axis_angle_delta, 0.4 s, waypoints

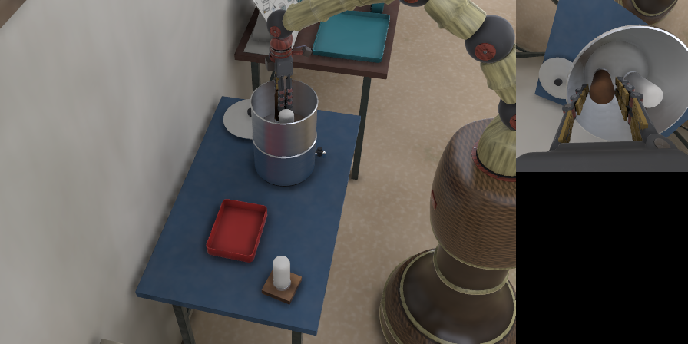R 661 -292 272, 0 0 -100, -27 96 0, 57. Camera 685 1137 1531, 3 -66 -75, -100 0 -4

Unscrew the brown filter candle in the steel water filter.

position: 0.0 -0.1 0.1; rotation: 0.00 0.00 -1.00 49.2
